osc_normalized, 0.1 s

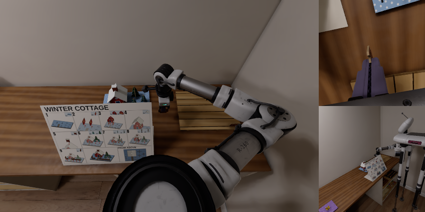R 654 -20 104, 0 -1 -100, 100 6 -1, 2. Base. Head 0 53. Camera 245 0 666, 61 0 -80, 0 -100 0

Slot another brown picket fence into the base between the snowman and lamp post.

[0.023, 0.140, 0.010, 0.000, 0.000, 0.000, 1.00, 0.000, 0.000, 0.000, 0.000, 0.000]
